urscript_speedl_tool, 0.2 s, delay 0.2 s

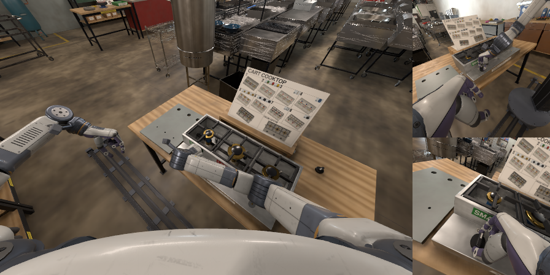R -89 650 385, -23 96 17, 64 1 77, 18, tips 16 24 124, 16 69 125, 7 45 62, -10 43 56, -22 42 51. L -390 511 317, 24 87 -44, -88 0 -47, 17, tips 15 -24 124, 15 -69 126, 6 -43 74, -10 -40 66, -21 -39 60. Base. Head 0 52. Camera 1523, 0 79 62, 100 0 0

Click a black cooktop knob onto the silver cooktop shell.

speedl(in_tool([0.000, 0.000, 0.000, 0.00, 0.00, 0.00]), a=5) # right
rq_move(246) # right
set_thumb([-0.003, -0.041, 0.010]) # right
set_index([-0.003, 0.039, 0.009]) # right
set_middle([0.000, 0.000, 0.000]) # right
set_ring([0.000, 0.000, 0.000]) # right
set_little([0.000, 0.000, 0.000]) # right
speedl(in_tool([0.000, 0.000, 0.000, 0.00, 0.00, 0.00]), a=5) # left
rq_move(208) # left
set_thumb([0.000, 0.000, 0.000]) # left
set_index([0.000, 0.000, 0.000]) # left
set_middle([0.000, 0.000, 0.000]) # left
set_ring([0.000, 0.000, 0.000]) # left
set_little([0.000, 0.000, 0.000]) # left
set_base([0.000, 0.000, 0.00])
set_head([0.00, 0.00])
